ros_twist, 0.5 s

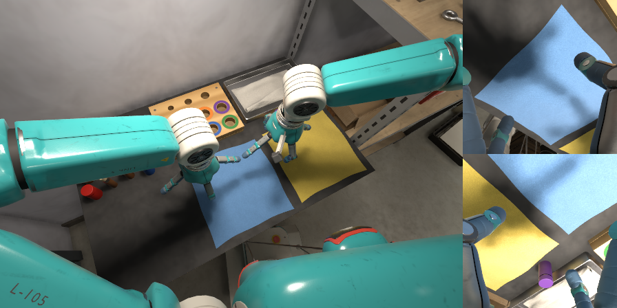R 401 66 130, 4 -2 -100, 95 32 3, 89, tips 0 -51 124, 95 0 110, 0 51 123, -95 0 110. L 330 269 127, 3 1 -100, 95 32 3, 90, tips 0 52 123, 95 0 110, 0 -52 123, -96 0 109. Base. Camera 157 237 642, 40 -8 -91, -12 -99 4

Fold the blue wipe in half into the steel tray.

right_twist: {linear: {x: -0.074, y: 0.002, z: -0.029}, angular: {x: 0.03, y: 0.06, z: 0.00}}
right_gripper: {position: 0.090}
right_thumb: {thumb_x: 0.000, thumb_y: 0.000, thumb_z: 0.000}
right_index: {index_x: 0.000, index_y: 0.000, index_z: 0.000}
right_middle: {middle_x: 0.000, middle_y: 0.000, middle_z: 0.000}
right_ring: {ring_x: 0.000, ring_y: 0.000, ring_z: 0.000}
left_twist: {linear: {x: -0.073, y: 0.004, z: -0.030}, angular: {x: -0.01, y: 0.05, z: -0.01}}
left_gripper: {position: 0.090}
left_thumb: {thumb_x: 0.000, thumb_y: 0.000, thumb_z: 0.000}
left_index: {index_x: 0.000, index_y: 0.000, index_z: 0.000}
left_middle: {middle_x: 0.000, middle_y: 0.000, middle_z: 0.000}
left_ring: {ring_x: 0.000, ring_y: 0.000, ring_z: 0.000}
cmd_vel: {linear: {x: 0.000, y: 0.000}, angular: {z: 0.000}}
